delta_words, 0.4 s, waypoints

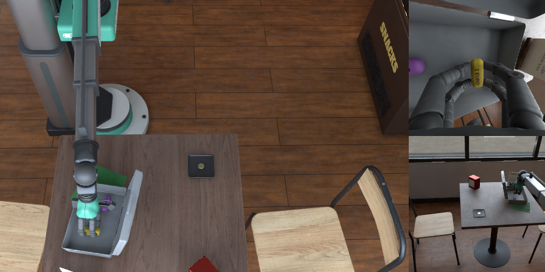R -327 1572 574, -3 91 -40, -7 -40 -91, 17, tips 19 -16 145, 18 17 146, -18 18 146, -18 -16 146. Camera 1612, 3 85 52, 100 -4 0

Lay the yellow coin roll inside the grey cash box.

R left 2 down 13 near 9 tipaway 10 cw 3 tipright 1 close 15t500523489i500467483m500467483r500532483
